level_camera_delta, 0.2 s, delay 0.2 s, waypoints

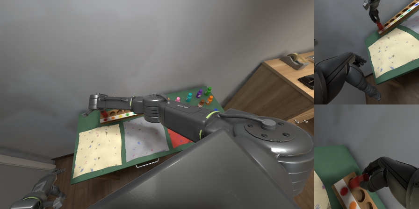R -346 606 383, -1 100 0, -60 -1 80, 16, tips 13 25 104, 19 53 105, 5 52 105, -9 36 47, -18 35 43. L -381 564 5, 0 100 0, 47 0 -88, 81, tips 13 10 103, 18 -89 104, 3 -90 105, -11 -90 102, -24 -88 86. Base. Head -28 55. Camera 1501, 0 82 57, 100 0 0

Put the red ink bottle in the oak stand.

R499512501500500500485t502513496i499491497m500496498r501499501l501499501 L500500500500500501500 B500499500 E500500
